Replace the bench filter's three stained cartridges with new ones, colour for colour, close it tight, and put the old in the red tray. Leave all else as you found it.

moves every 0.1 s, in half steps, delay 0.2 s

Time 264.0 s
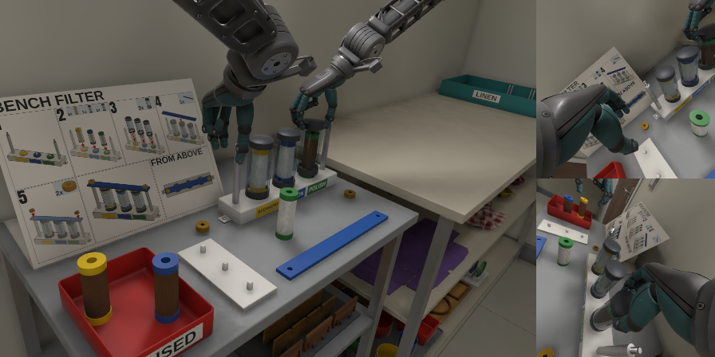C525 R534576491499600501403500475049t515514624i524577625m506579626r490543556e620471531 L489566416500600500558500418054t515488625i524419626m507418625r490459566e466470327

R498484501t500519498i499492499m501489498
R499494498498500501500t500518498m500490498
hold
R499500503t501519497
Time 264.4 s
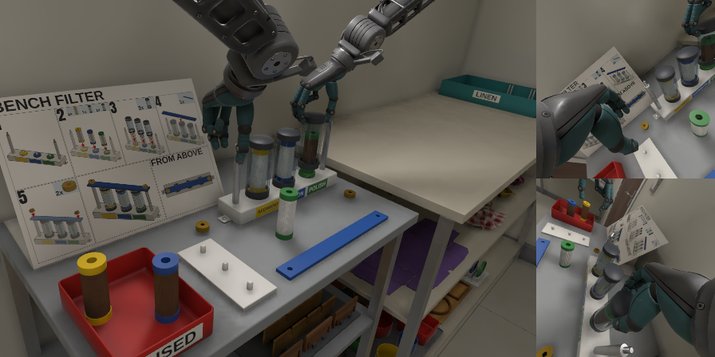C525 R534572491500600501403500474050t515513624i524577626m506579626r490543556e621468532 L489566416500600500557500418054t515488625i524419626m507418625r490459566e466470327

Rt501522496i499491498m500488497 Lt500497500i500501500m500501500
R500486500 L507500513500502500500t501494499i499502499m500502499
R500464500t501523496i499490499 L517500530500506500500t501487498i499506499m500506499r500500498
R501436502i499490499m500487497 L535500557500512500500t500495499i500502500m500503500r500500499
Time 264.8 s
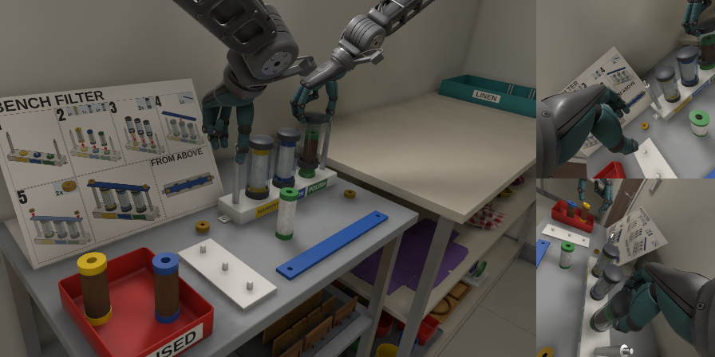C525 R534572491500600500403500474050t515513625i524577625m506579626r490543556e621468533 L489566415500600500558500418053t515487625i524419626m507419625r490459566e466470327

R501410502t501524496i499489499 L548500583500520500500t500504500m500500501r500501500
R500396500t501523496 L558500598500524500500r500500501e525568559
R500392500 L560500604500524500500r500500501e525568570
R501412508500504500500t501521496i498491498m500488497 L562498603500522500500e527566575
